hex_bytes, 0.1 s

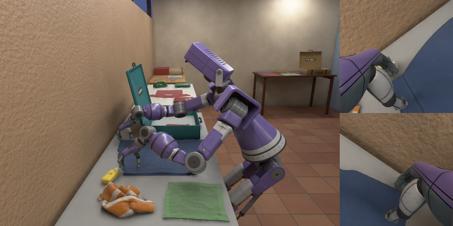R -323 639 1579, 2 100 8, -99 0 14, 63, tips 15 8 125, 21 86 126, 4 86 125, -12 87 122. L -226 638 1191, 0 100 0, 100 0 -3, 63, tips 15 -8 125, 21 -85 125, 4 -86 125, -12 -87 121. Base. Camera 683, -1 28 96, 100 2 0

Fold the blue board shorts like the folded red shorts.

803800814800800800582800800800800800800800800800800800800803806813800800800585800800800800800800800800800800800800800800800
